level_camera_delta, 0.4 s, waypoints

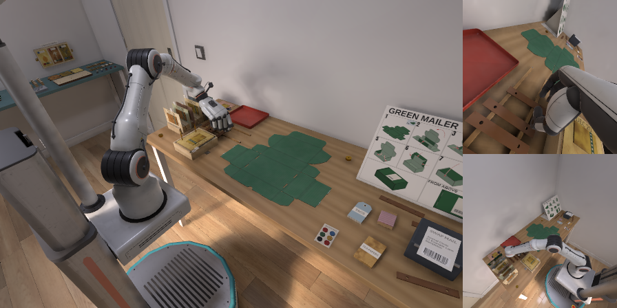R -126 721 1164, 0 100 0, 78 0 -63, 15, tips 24 41 155, 25 92 157, 9 62 105, -14 57 94, -30 55 85. Base. Camera 749, -6 60 80, 99 10 0

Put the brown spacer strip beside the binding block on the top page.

R498527502498501497501i500500500m500500500r500500500l500500500
